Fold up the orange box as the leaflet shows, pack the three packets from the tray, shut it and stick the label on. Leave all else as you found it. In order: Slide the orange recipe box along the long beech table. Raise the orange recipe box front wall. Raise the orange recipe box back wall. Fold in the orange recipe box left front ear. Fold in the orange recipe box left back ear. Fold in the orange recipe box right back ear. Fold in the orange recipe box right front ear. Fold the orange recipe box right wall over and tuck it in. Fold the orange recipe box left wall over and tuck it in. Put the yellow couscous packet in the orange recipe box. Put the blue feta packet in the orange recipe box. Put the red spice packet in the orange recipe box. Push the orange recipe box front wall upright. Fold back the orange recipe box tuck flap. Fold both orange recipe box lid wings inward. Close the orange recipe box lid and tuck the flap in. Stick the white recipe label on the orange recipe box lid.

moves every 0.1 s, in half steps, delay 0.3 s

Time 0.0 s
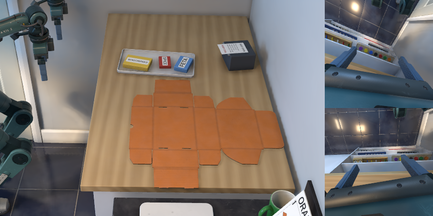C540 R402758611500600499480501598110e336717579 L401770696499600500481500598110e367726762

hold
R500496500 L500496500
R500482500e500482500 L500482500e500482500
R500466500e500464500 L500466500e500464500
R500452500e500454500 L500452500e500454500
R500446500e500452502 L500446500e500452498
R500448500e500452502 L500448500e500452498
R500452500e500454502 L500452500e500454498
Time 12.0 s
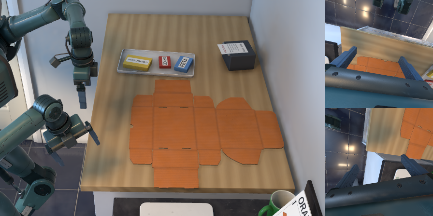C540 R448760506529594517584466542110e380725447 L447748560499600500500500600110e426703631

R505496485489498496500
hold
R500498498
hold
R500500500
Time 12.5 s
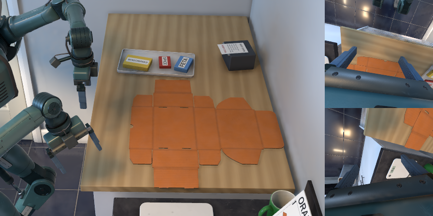C540 R450759499534594501581470550110e380724448 L447748560499600500500500600110e426703631

hold
R515504515502502500460 L499512515490488502466
R549514552505504497460 L498538549468462504500
R578522585507504495460e580462543 L498564584448438506500
R589524601509504492460e588462554 L497574598440428508500
R591524598510504490460e590470562 L490574596439424510500
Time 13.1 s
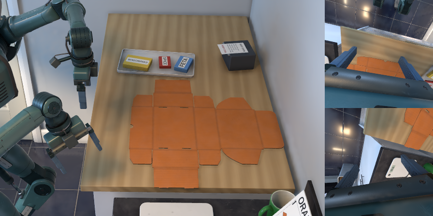C540 R451759499534594501581470550106e381723448 L446748560499600498497502600108e426704633

R590526596513504491460 L490574594441424510500
R590526596511506492460 L489578588441426510500
R591526598511506492460 L486586574440426508500
R591524598510504490460 L484582552446432507500
R590524596512504489460 L483570526456448507500
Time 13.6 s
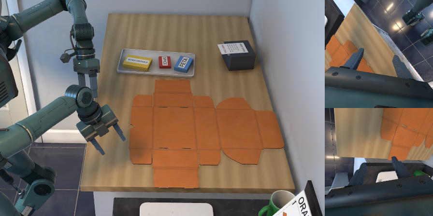C540 R474765522540591506581462544061e403715463 L445767583509587451440544566076e417722682

R590524596513506491466e563516594 L487550507470466504500
R592526596511506492500e557518601 L494526499486482503500
R590526594511506492500 L500506500496494501500
R590526596511506492500
R585534591510506490500
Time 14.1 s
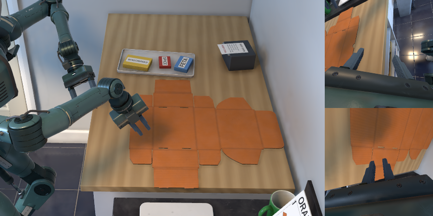C540 R498772547547588512580452536016e423718485 L441786595536562430416555505076e395741703

R574554583510506490500
R556562564511504492500 L500500500
R530544537507502495500
R513522514503502495500
hold
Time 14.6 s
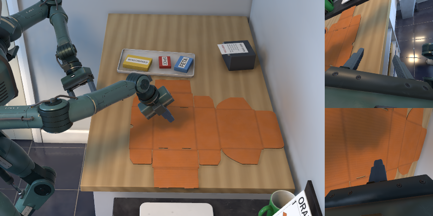C540 R520781570553583516579444527000e434729514 L441786595538561430416554501076e395743703

hold
hold
R495524493
R489546488
R492546489
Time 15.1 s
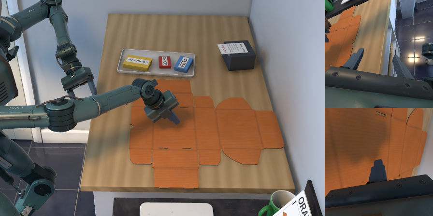C540 R525787575556581518577441524000e435734521 L441786595538561430416554502076e395743703

R495530495
R480514494499500504500
R461510487496500509500
R443510481494500513500 L502500500
R433510479495500515500
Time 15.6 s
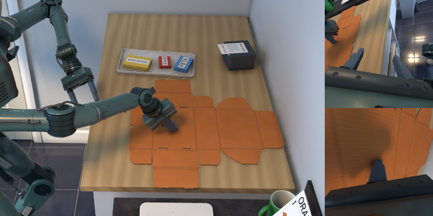C540 R523795573557581518577441524000e435737518 L441786595538561430416554502076e395743703

R425510482495500517500 L500498500
R422510485495500517500 L500498500
R420510489493500518500
R419510494494500520500e492474479
R419510502494500520500e493478487
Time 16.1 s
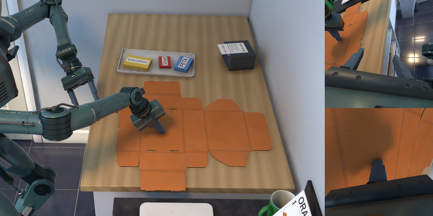C540 R510795570549586515582449526000e434732508 L441786595538561430416554502076e395742703

R418510506493500518500
R420508510495500515500 L500498500
R423508511
R431508514499498506500
R440508514
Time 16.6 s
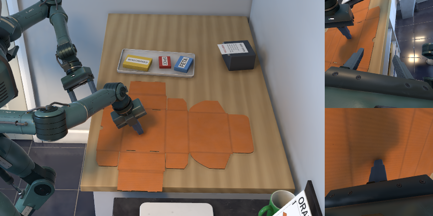C540 R490795569537592511588461527000e432726502 L441786595538561430416554502076e395742703

R452508514499500504500
R462508514
R473508509
R483508505
hold
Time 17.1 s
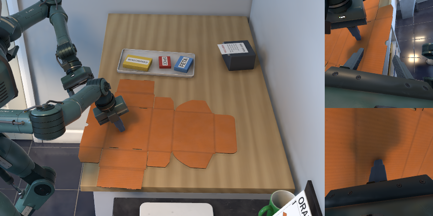C540 R474795572534593510589464528000e431723500 L441786595538561430416555502076e395742703

hold
R496506501
hold
R496506501 L500498500
R487508496500508502500 L498496500502502500500
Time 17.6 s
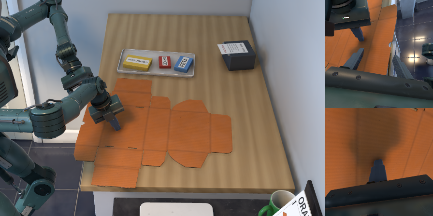C540 R471796574533594510590465528000e431723501 L441786595538561430416554502076e395742703

R476510492500516502500 L494492499504504499500
R467510488 L489492498506504501500
R464510485 L491492498506502501500
R473510487e496494493 L496494499
hold
R493510497498502502500
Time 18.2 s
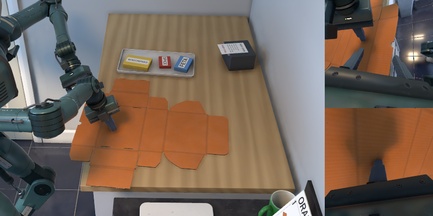C540 R467795572535593508591464521000e430722500 L439784595536563431416554505076e395741703

hold
hold
hold
L491528504502502500500
L485556509504502499500
L503568504
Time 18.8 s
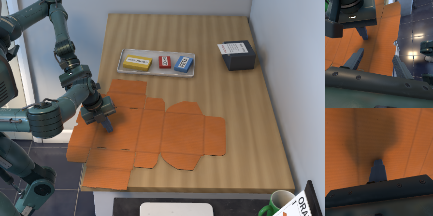C540 R464796571535593508591465520000e430720499 L439784595536564432416554506076e395740703

L524558497e520516488
L522536496e518508488
L510512498
hold
hold
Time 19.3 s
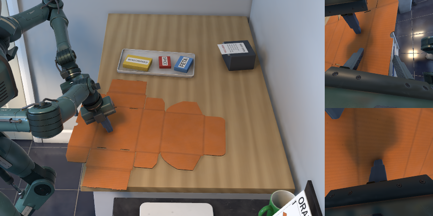C540 R464796571534594508591465520000e430720499 L440796595536564432416554507076e396745702

hold
R498510498498500502540 L504488497500500502460
R498510498498500502540 L509476492500500502460
R498510498498500502540 L510470490501500504460
R492512500499500504540 L515470491500500502460
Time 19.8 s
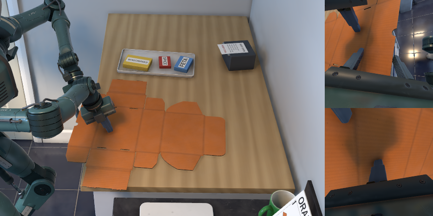C540 R464796571534594508591465520000e430720499 L441797595536565433416554507076e397746701

R487516498499498504540 L518468490500500502460
R485520497499498506540 L518468490500500502460
R485524497499500506537 L516470489500500502460
R485526497497500507500 L516472489499500506500
L521478494501498526500
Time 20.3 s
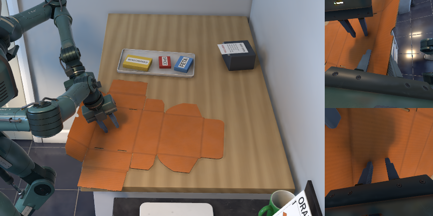C540 R466794572536593508591463520037e430720499 L443790593533566433415551508035e400742700

Re505514503 L528484497505498544500e534488475
R485526495502502508500e502514502 L538484497505498558500e546498462
R488508492509512515500e497508482 L552484496504494571500
R493484487519526523500e489502465 L558488495503490579500
R497452486532536528500 L558494495504490583500
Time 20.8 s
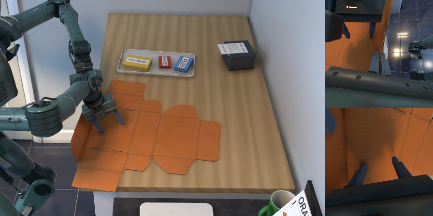C540 R466793572536593508591463520066e430719499 L445786591514575435405528512004e406738696

R507424484539546531500 L550506496506490584500
R520418476541552535500 L540518496508492582500
R529424470544552536500 L534522497508492572500
R540430464544552536500 L522520498505492548500
R545438460542550537500 L508512498503492514500
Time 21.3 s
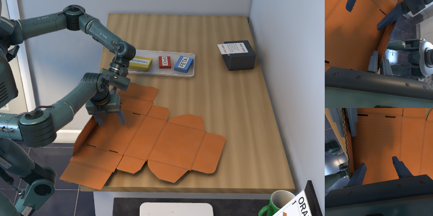C540 R467782567520595523597484484069e426720490 L457784590459570441410457512008e423741677

R547450460537544531500 L488498502499494474500
R544462465532538526500 L478488504497496444500
R542462467529538525500 L473484505496498429500
R551458459534546528500 L470482504497498421500
R558452452539550533500 L466474503495500425500e437462582
